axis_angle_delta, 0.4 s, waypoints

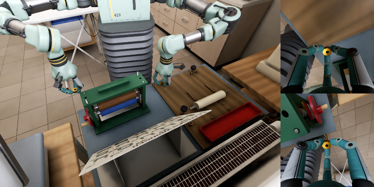R 465 -268 904, 0 1 -100, -51 -86 -1, 19, tips 0 -18 145, 15 8 145, -15 9 145. L 379 166 796, -1 -2 -100, 92 39 -1, 19, tips 0 17 145, 15 -9 146, -15 -9 145. Base. Camera 938 -23 1369, -66 7 -75, 13 99 -2

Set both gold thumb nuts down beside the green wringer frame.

right position: -0.8 -0.6 -9.5; rotation: 0.00 0.00 -1.00 56.7; gripper: 0.5; thumb: 0.0 1.3 -0.6; index: -1.6 -1.1 -1.0; middle: 1.3 -0.9 -0.7
left position: -0.1 0.4 -5.0; rotation: -0.02 -0.04 -1.00 14.0; gripper: 0.4; thumb: 0.0 -1.3 -0.6; index: -1.7 0.8 -0.9; middle: 1.6 0.8 -0.9
